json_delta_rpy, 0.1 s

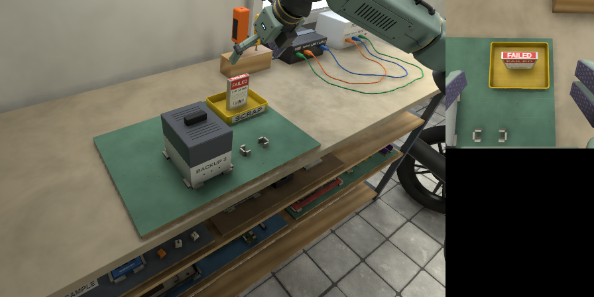R 756 -231 197, 54 -19 -82, -32 -95 0, 120. Camera 423 350 483, 43 -60 -67, -80 -60 3

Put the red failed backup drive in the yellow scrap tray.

{"done": true}
